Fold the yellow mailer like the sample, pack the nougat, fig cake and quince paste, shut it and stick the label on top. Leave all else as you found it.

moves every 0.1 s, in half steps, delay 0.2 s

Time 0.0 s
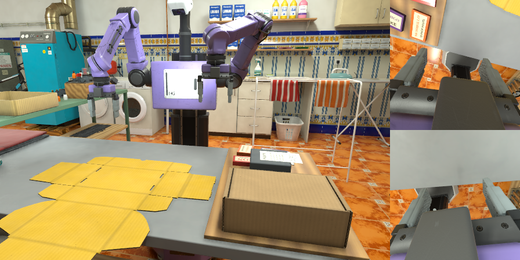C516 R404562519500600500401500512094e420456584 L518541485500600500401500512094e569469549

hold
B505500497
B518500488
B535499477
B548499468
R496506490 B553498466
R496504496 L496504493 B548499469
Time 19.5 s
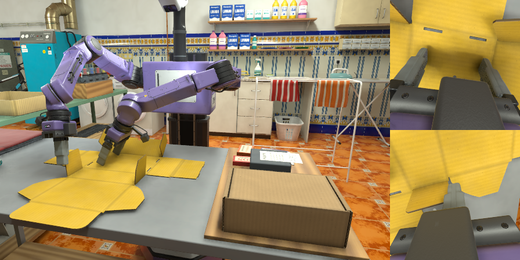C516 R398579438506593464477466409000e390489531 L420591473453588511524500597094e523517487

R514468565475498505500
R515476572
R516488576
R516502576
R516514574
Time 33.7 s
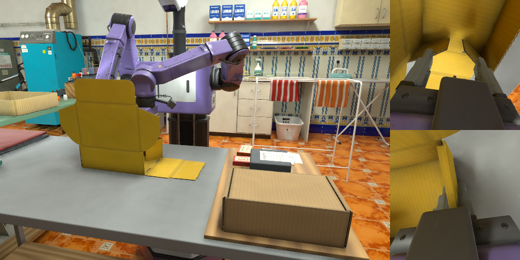C516 R407589470490593464403500526014e424471539 L459574462500600500523500597075e533495491

R503528497
R503528497501500499500
R501528499
hold
hold
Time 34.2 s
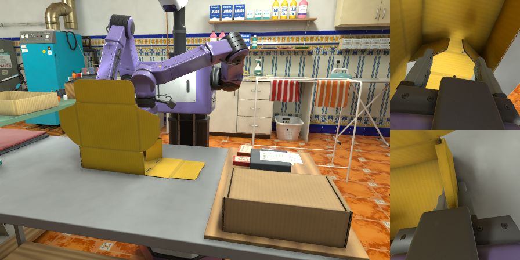C516 R407590470490593464403500526014e424472537 L459574462500600500523500597075e533495491

hold
R503512497 L523490503500492500504e527490504
R504504499497500500490 L542466506500480500496e548472512
R503502500 L561462499499468504500
R504502499497500500500 L564468491496460510491
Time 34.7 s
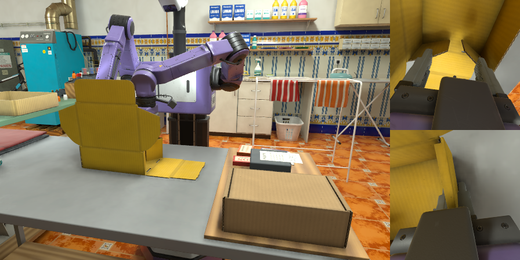C516 R407591470490593465403500526013e424472538 L462573462500600500519500598070e537494492

L564492482493456513500
L561504476494454514490
L561512474494454514500
L561514474494454514490
L561514474493454516500e564498519
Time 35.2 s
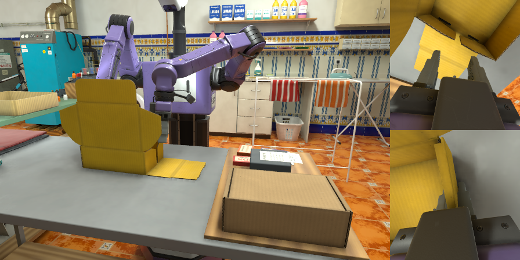C516 R408591470491593464403500525013e424471538 L475570458491600495488504599051e551489495

L561514474493454516491e562500520
L561512474493454516500e561502522
L561514474494454514490e555502522
L561512474493454513500e551500523
L562514472493454513490
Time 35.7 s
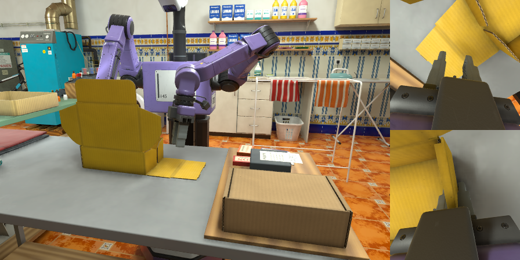C516 R408591470491593464403500525013e424472538 L489573452483597485452505587022e565488500

L562514472491454514500
L562514472493454516494
L560514472493454516500
L558518474494454514495e534504520
R499502499497500494500 L547530479496454513500e520504511
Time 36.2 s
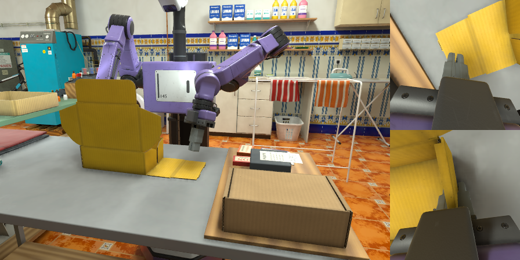C516 R408591470491593464403500525013e424472538 L501575447480594474427503568003e574488505

R497502500494500489500 L535542485499454513500
R497502500494502483500 L520556492501452510500
R497502500493502482500 L510564496503454509500
L503562497504460507500
L501550499503470506500e470502479
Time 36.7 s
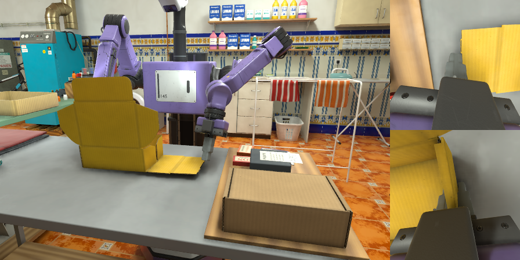C516 R408591470499593462404509526013e415471539 L508586444482593466407496536000e574488505

L503530500501482504500
hold
L500504500
hold
hold
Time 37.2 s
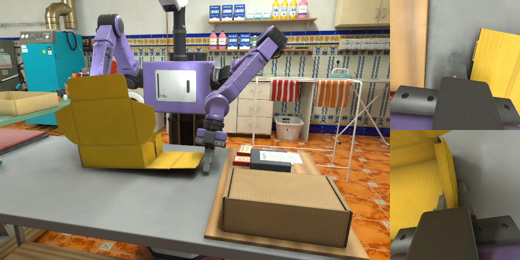C516 R408591470500592462404510526013e412471539 L509591443484592465404493526000e570489502

L486498503501500504500
L470494507503498511500
R500502500499500504500 L459470510505500525500
R500502500500500508500 L456446512510500535500
R504502499501500513500 L453430512510500538500e561524524
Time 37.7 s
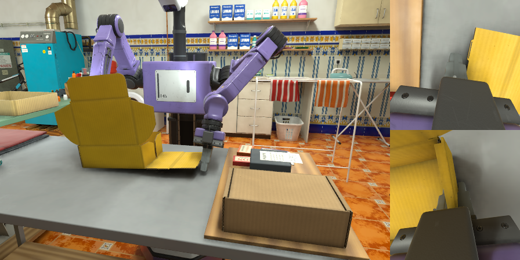C516 R407591470500593462404510526013e413471539 L505590444479592467404487525000e571489502

R507502499501500513500 L449432514508500531500e542518517
R506502497500500511500 L448436512505500525500
R503502497501500510500 L445438512507500524500
L438440514507500530500
R500502497499500504500 L432446517508500534520
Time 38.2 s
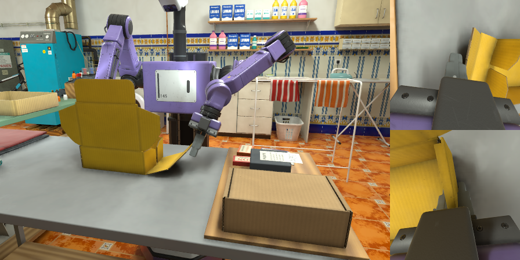C516 R408591470491593465403500526013e423471538 L495576447459587472410465524000e580492506

L428458518507500527500
L424470519503500514538
L422484521e446474480
L422498521500500500522e438472477
L424510519
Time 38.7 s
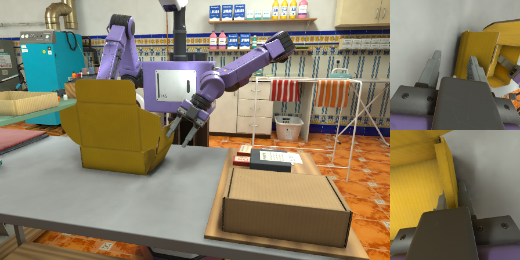C516 R408591470490593465403499526013e425472537 L480567451446580475416450522050e576491504

L424516519
L422524521
L425526521499502499487
L442524515496502487500
R501502499 L465522510492502472500
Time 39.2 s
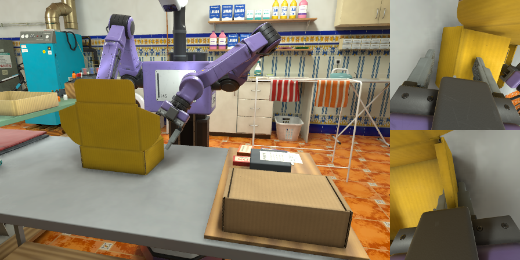C516 R408591470490593465403500526013e424472537 L464571455446580475416450522062e560485500

L483520503490500459500e401462514
L490520501488500453500e399468518
L493526501489500455500e402480515
L496532501488500456500e402488515
L497540500489500458500
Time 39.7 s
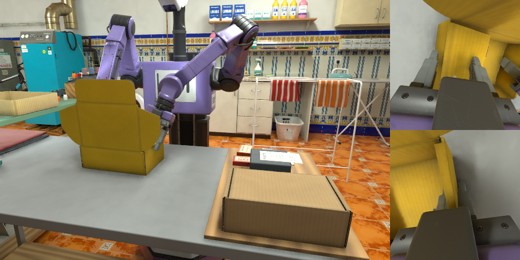C516 R408591470490593465403499526013e425472538 L459575457468590470407475525057e539478502

L497546500489500460500
L499556499493500473500
L501562499
L509554497499500496497
L516538496500500500486
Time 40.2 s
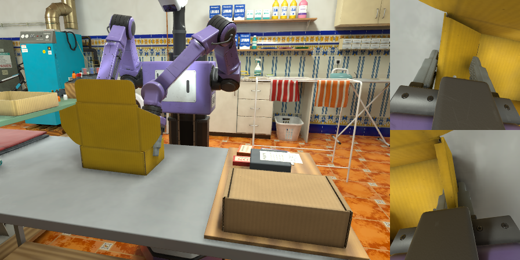C516 R408591470490593465404499526013e425472537 L458586457490593464403500526057e522480504

L524518493500500500500
L527506493500500500485
L524496493e523496497
L514492494e517498497
L510492496e511500497
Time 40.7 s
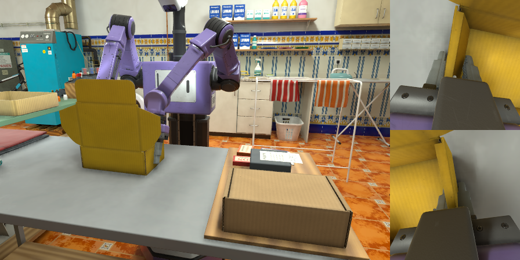C516 R408591470490593465403500526013e425472538 L462589456489592464403499526032e522480504

L507494496500500497490e506498500
L506496497500500497490
R494504500499500504500 L504500499500500497490
R494502500 L503498497500500497490
L501498499499500496490
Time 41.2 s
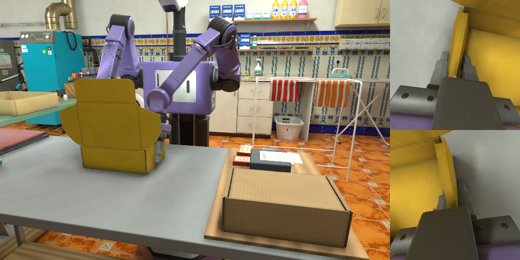C516 R409591470491593465403500526013e424472538 L463588456489593464403498526023e524480503

L501498499499500496490
L500498500499500496491
L500498500500500497491
L500498500500500497491
hold
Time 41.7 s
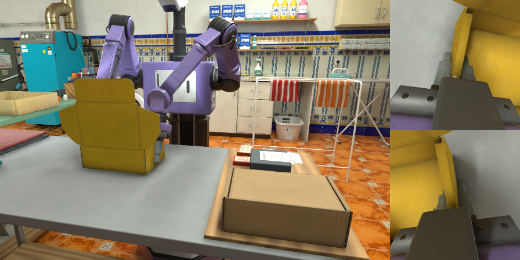C516 R408591470491593464403501526013e424472538 L463588455489593464403499526017e524480503

hold
hold
L500498500
hold
hold
L500498500
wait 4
L499496501
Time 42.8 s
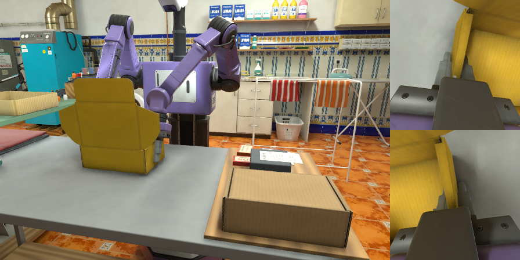C516 R408591470491593464403501526013e423472538 L463587455489593464403499526016e524480503

hold
hold
hold
hold
hold
hold
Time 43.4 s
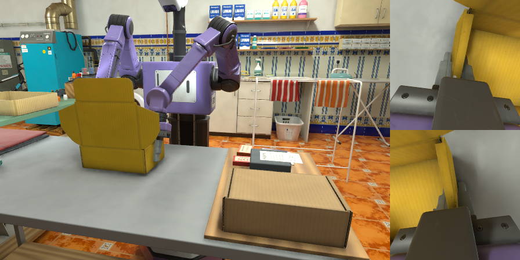C516 R408590470491593464403501526013e423471538 L463587455490593464403500526015e524480503

L499496501
hold
hold
hold
L499506501500500500513
L499516501
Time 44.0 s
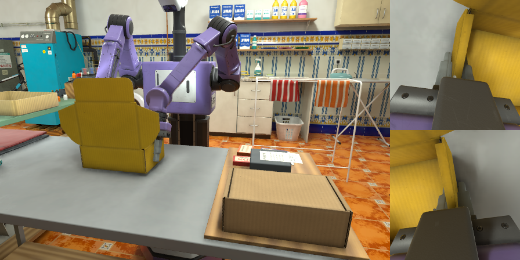C516 R408590470492593464403501526013e423471538 L463587455490593464403500526014e524480503

hold
L500512500500500500473
L500502500
L500498500
hold
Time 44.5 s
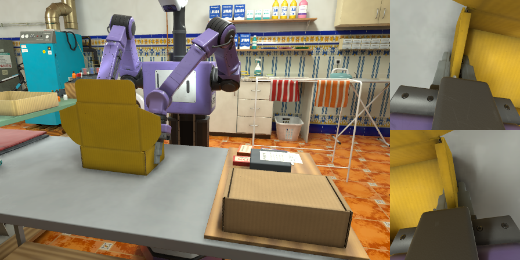C516 R408591470490593465403499526013e425472538 L463589455490593463403500526013e523480503

hold
hold
L497502500500500500508
L497506500
L499512501
L499518501
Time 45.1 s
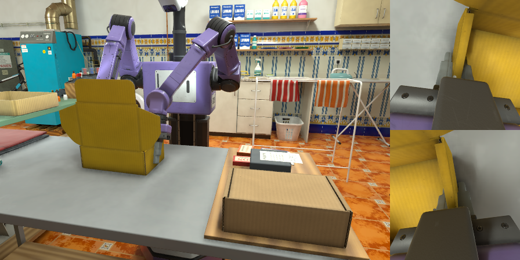C516 R408591470490593465403499526013e425472538 L463589455490593463403500526013e523480503

L499522501
L499526501
L499526501
L500526500
L500526500
